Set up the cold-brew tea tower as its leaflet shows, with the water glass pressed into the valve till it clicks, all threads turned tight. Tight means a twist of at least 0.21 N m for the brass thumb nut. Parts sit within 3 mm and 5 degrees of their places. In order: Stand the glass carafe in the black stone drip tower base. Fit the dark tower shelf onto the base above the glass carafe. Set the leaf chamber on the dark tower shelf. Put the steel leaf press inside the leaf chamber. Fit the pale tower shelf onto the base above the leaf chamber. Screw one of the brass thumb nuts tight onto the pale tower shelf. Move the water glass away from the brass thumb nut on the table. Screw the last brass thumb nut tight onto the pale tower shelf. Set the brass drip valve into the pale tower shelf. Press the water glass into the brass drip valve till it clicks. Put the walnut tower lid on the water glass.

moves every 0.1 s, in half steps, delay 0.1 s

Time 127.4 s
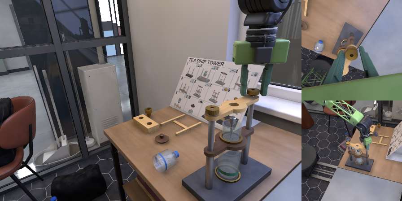C522 R566551366500600500599500484039e466449324

R500500500500420500500
R500500500500420500500
R502498500500420500500
R502500500500422500500
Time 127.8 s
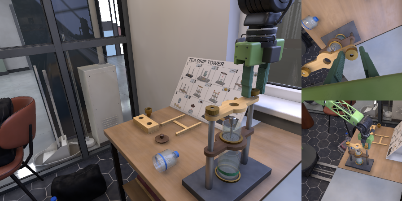C522 R566551366500600500589500545039e466449324

R500500500500422500500
R500500500500420500500
R500500500500420500500
R500500500500422500500
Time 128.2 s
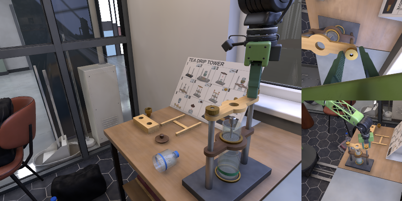C522 R566551366500600500547500588039e466450325

R500500500500422500500
R500500500500420500500
R500500500500420500500
R500500500500420500500
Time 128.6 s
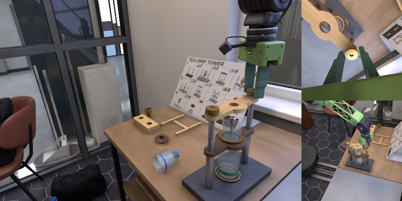C522 R566551366500600500487500599039e466450325

R500500500500420500500
R500500500500422500500
R500500500500422500500
R500500500500420500500
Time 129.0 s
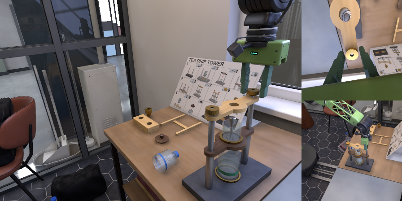C522 R566551366500600500432500574039e466449324

R500500500500420500500
R500500500500420500500
R500500500500422500500
R500500500500422500500
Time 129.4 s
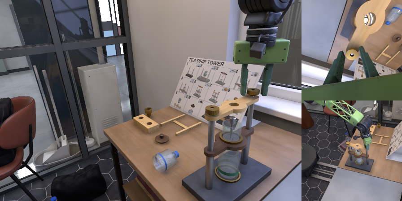C522 R566551366500600500402500521039e466449324

R500500500500420500500
R500500500500420500500
R500500500500420500500
R500500500500420500500
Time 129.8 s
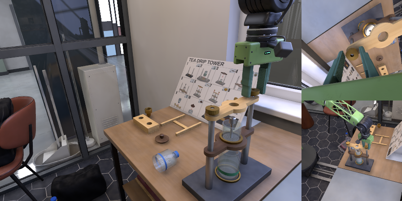C522 R566551366500600500408500460039e466450324

R500500500500422500500
R500500500500422500500
R500500500500420500500
R500500500500420500500
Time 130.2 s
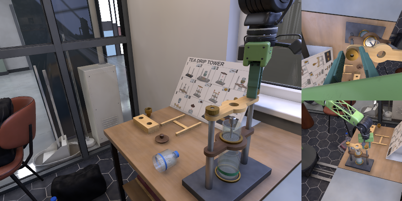C522 R566551366500600500448500415039e466450324

R500500500500422500500
R500500500500422500500
R500500500500430500500
R500500500500460500500
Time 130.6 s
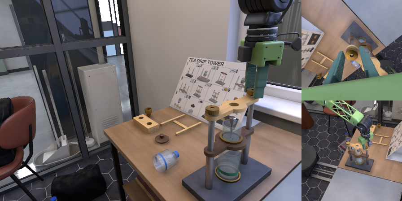C522 R566551366500600500506500400039e466450325

hold
hold
R500500500502536500483
R500498500502570500500
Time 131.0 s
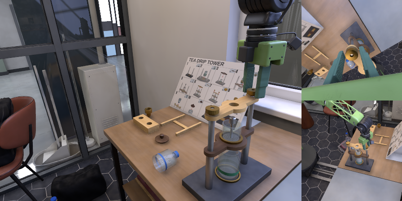C522 R566551366500600500513500401039e466450325

R500498500500580500500
R500500500500580500500
R500500500500580500500
R500500500500578500500
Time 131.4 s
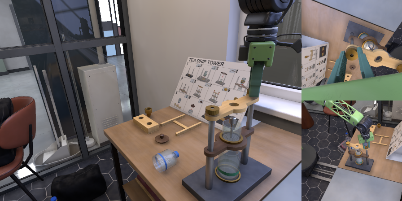C522 R566551366500600501460501408029e466449324

R500500500500578500500
R500500500500580500500
R500500502500580500500
R500500502500580502500
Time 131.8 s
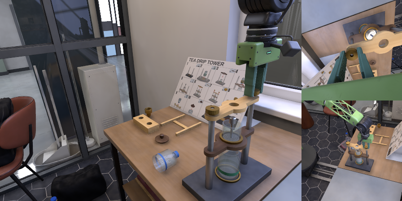C522 R566551366500600501411501455029e466449324

R500500500500580502500
R502500500500580500500
R502500500500578500500
R501500502500578500500
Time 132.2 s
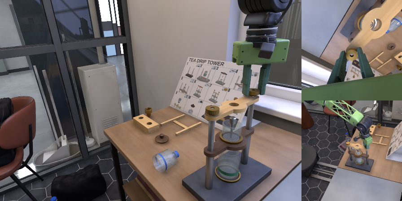C522 R566551366500600500401500515028e466449324

R501500502500580500500
R501500502500580500500
R502500500500580500500
R502498500500580500500
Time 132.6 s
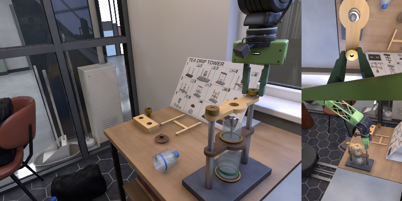C522 R566551366500600500423500563028e466449324

R502498500500580500500
R502498500500580500500
R502498500500578498500
R502498500500578498500
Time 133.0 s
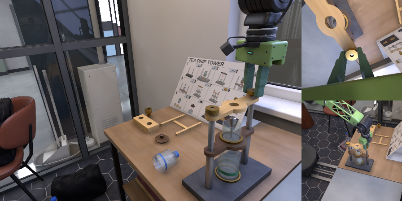C522 R566551366499600500481500598028e466450324

R502498500500580500500
R502498500500580500500
R502498500500580500500
R502500500500580500500
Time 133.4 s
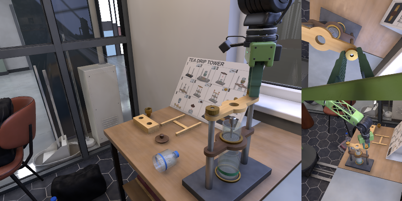C522 R566551366500600500534500594028e466449324

R502500500500580500500
R502500500500580500500
R502500499500578500500
R502500499500578500500
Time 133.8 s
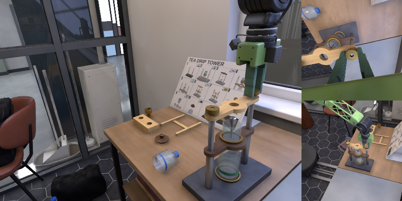C522 R566551366500600500586500550028e466449324

R502498499500580500500
R502498500500580500500
R500498500500580500500
R500498500500580500500
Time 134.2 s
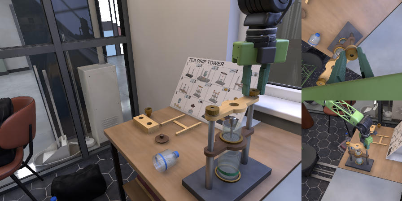C522 R566551366500600500600500491028e466449324

R500498498500580500500
R500498498500580500500
R500498498500578502500
R500498500500568502500
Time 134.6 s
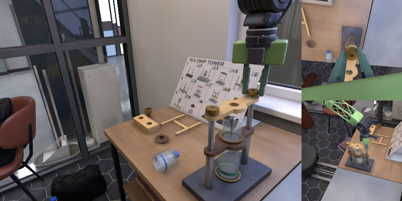C522 R566551366500600500576500435028e466449324

R500498500500540500500
hold
hold
hold
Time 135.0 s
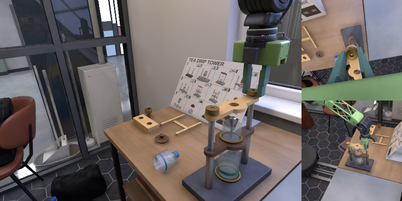C522 R566551366500600500557500418028e466450324

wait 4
R500496500500466500511
R500496498500430500500
R500496498500420500500
R500500500500420500500
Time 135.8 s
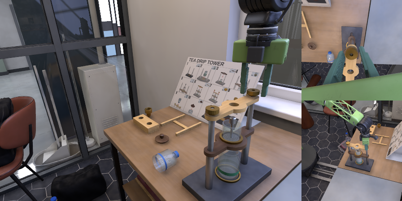C522 R566551366500600500577500436039e466449324

R500502502500420500500
R500500500500420500500
R500500500500420500500
R500500500500420500500
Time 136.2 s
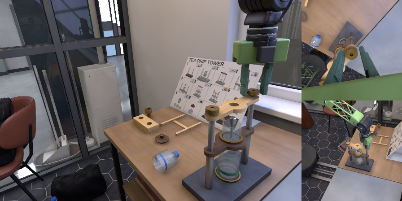C522 R566551366500600500600500501040e466449324

R500500500500422500500
R500500500500422500500
R500500500500420500500
R500500500500420500500
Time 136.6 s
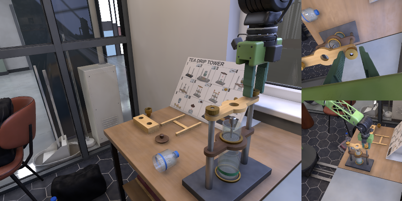C522 R566551366500600500581500558040e466449324

R500500500500420500500
R500500500500422500500
R500500500500422500500
R500500500500420500500
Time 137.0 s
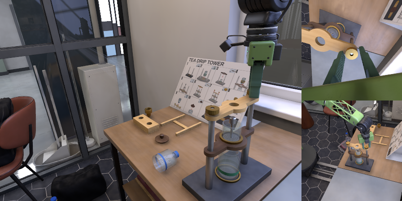C522 R566551366500600500533500594040e466449324

R500500500500420500500
R500500500500420500500
R500500500500420500500
R500500500500422500500
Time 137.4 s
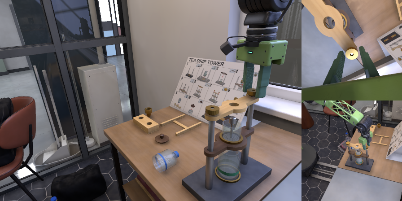C522 R566551366500600500472500596040e466449324

R500500500500422500500
R500500500500420500500
R498500500500420500500
R500500500500422500500
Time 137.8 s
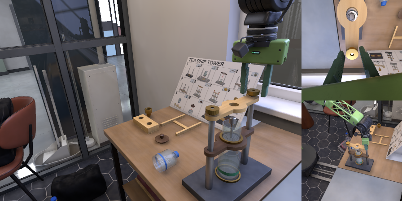C522 R566551366500600500421500562040e466449324

R500500500500422500500
R500500500500420500500
R500500500500420500500
R500500500500420500500
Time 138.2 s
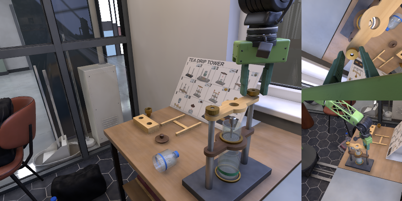C522 R566551366500600500400500505040e466449324

R500500500500420500500
R500500500500422500500
R500500500500422500500
R500500500500420498500
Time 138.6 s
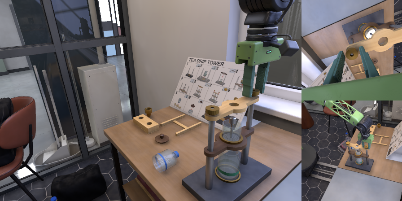C522 R566551366499600500415500447040e466449324

R500500500500420498500
R500500500500420500500
R500502500500422500500
R500500500500422500500
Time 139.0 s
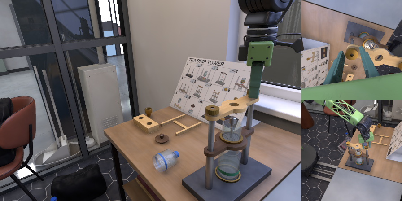C522 R566551366500600500462500407040e466449324

R500498500500420500500
R500500500500430500500
R500500500500462500500
hold
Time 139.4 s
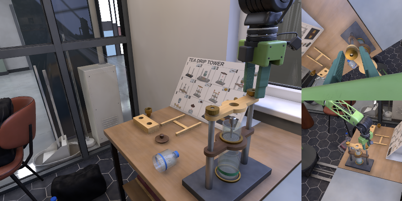C522 R566551366500600500515500401040e466449324

hold
hold
R500500500500534500483
R500500500499568498500
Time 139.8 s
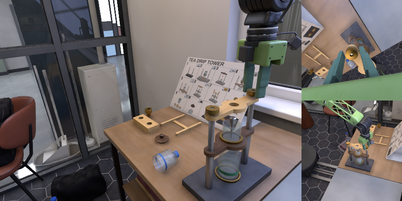C522 R566551366500600500513500401039e466449324

R500502500499578498500
R500500500500580500500
R500500500502580500500
R500500500500580500500
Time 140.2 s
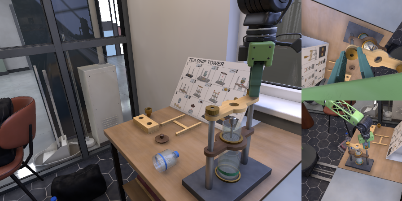C522 R566551366500600500454500411028e466449325

R500500500500580500500
R500500502500580500500
R500500500500580500500
R500500500500580500500
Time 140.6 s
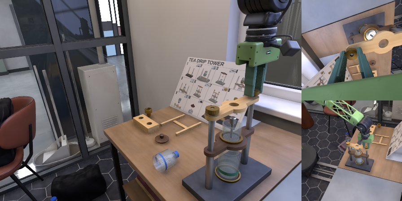C522 R566551366500600500411500454028e466449325

R500500500500578500500
R500500500500578500500
R500500500500580498500
R500500500500580498500
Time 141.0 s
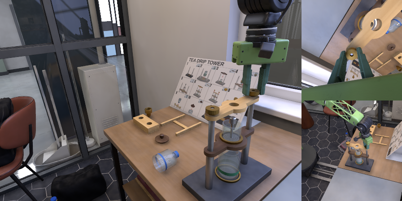C522 R566551366500600500400500506027e466449325

R500500500500580500500
R500500500500580500500
R500500500500580500500
R500500500500578500500
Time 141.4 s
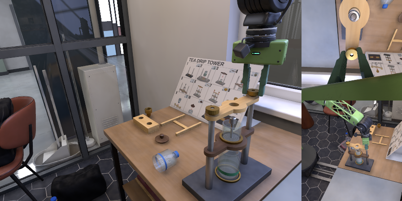C522 R566551366500600500428500569027e466449325

R500500500500578500500
R500500500500580500500
R500500500500580498500
R500500500500580498500
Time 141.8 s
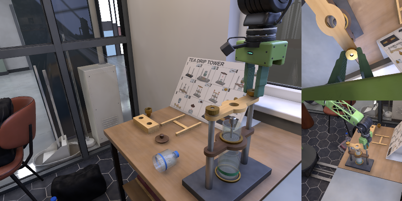C522 R566551366500600500481500598027e466449325

R500500500500580500500
R500500500502580500500
R500500500502580500500
R500500500500578500500
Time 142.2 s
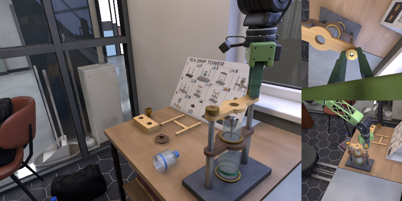C522 R566551366500600500541500591027e466449325

R500500500500578500500
R500500500500580500500
R500500500500580500500
R500500500500580500500
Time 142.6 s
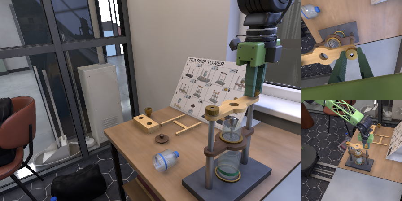C522 R566551366500600500582500557027e466449325

R500500500500580498500
R500500500500580498500
R500500500500578500500
R500500500500578500500
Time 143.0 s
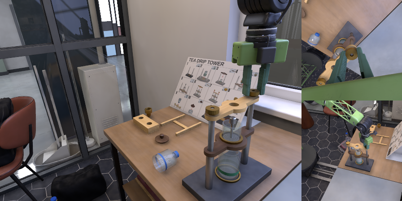C522 R566551366500600500600500491027e466449325

R500500500500580500500
R500500500500580500500
R500500500500580500500
R500500500500570500500
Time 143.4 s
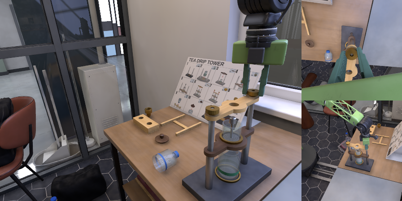C522 R566551366500600500576500435027e466449325

R500500500500538500500
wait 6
R500502500
hold
hold
R500502500500468500512
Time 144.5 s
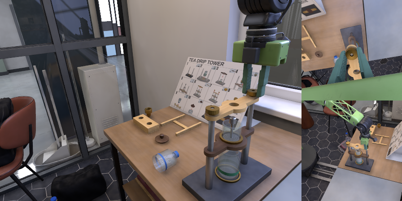C522 R566551366500600500558500419027e466449325

R500502500500432500500
R500502500500420500500
R500500500500420500500
R500498500500422500500
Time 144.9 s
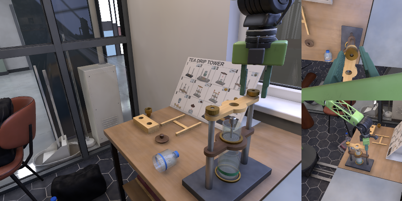C522 R566552366500600500586500449039e466450325

R502500500500422500500
R500500500500420500500
R500500500500420500500
R500498500500422500500
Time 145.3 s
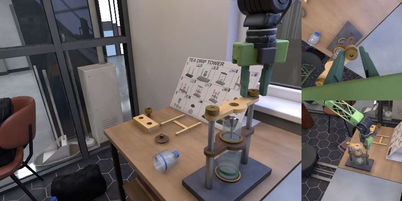C522 R566552366500600500600500500039e466450325

R500500500500422500500
R500500500500420500500
R500500500500420500500
R500500500500420500500
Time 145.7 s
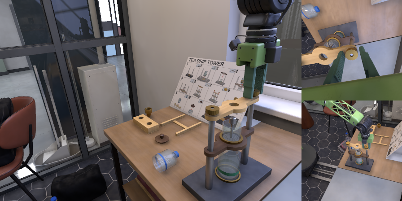C522 R566552366500600500582500558039e466449325

R500500500500420500500
R500500500500422500500
R500500500500422500500
R500500500500420500500
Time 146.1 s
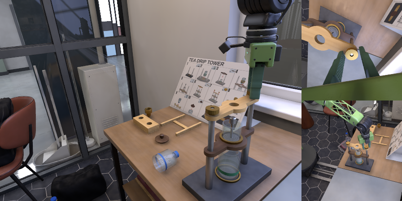C522 R566552366500600500526500597039e466449324

R500500500500420500500
R500500500498420500500
R500500500498420500500
R500500502500422500500
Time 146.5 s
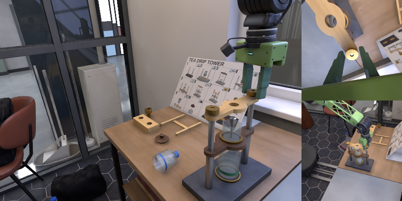C522 R566552366500600500465500594039e466449324

R500500500500422500500
R500500500500420500500
R500500500500420500500
R500500500500422500500
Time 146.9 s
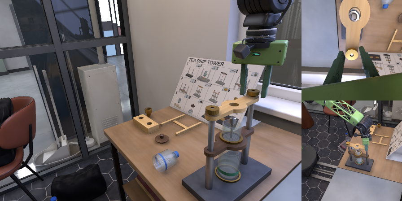C522 R566552366501600500422500562039e466449324

R500500500500422500500
R500500500500420500500
R500500500498420500500
R500500500498420500500
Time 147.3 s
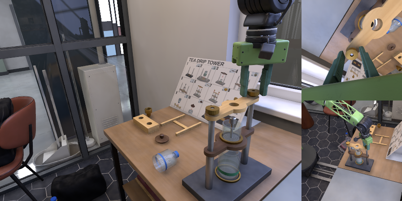C522 R566552366500600500400500498039e466449324

R500500500500420500500
R500500500500422500500
R500500500500422500500
R500500500500420500500
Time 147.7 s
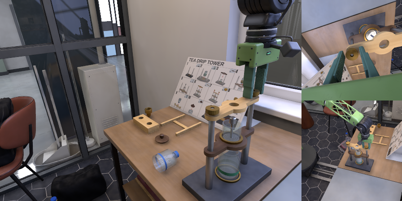C522 R566552366500600500420500441039e466449325

R500500500500420500500
R500500500500420500500
R500500500500422500500
R500500500500422500500
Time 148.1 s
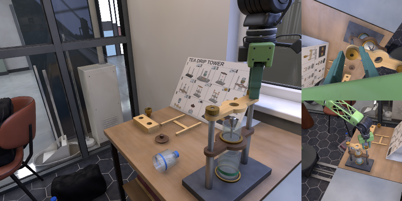C522 R566552366500600500469500405039e466449324

R500500500500430500500
R500500500500462500500
R500500500500490500500
hold
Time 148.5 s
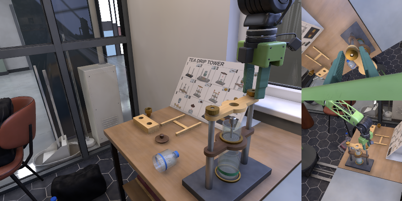C522 R566552366500600500516500401039e466450324

hold
R500500500500534500483
R500500500500568500500
R500500500500578500500
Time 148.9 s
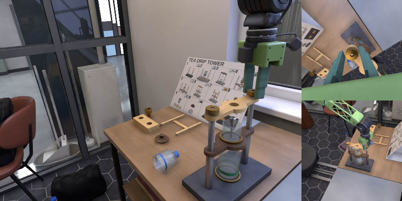C522 R566552366500600500505500400035e466449324

R500500500500580500500
R500500500500580500500
R500500500500580500500
R500500500500580500500
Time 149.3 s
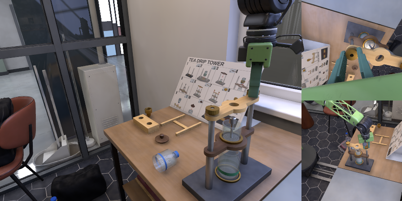C522 R566552366500600500447500415027e466449324

R500500500500578500500
R500500500500578500500
R500500502500580500500
R500500502500580500500
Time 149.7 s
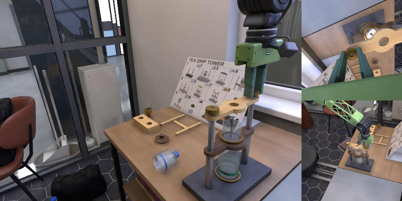C522 R566552366500600500411500454027e466449324

R500500500500580500500
R500500500500580500500
R500500500500580500500
R500500502500580500500
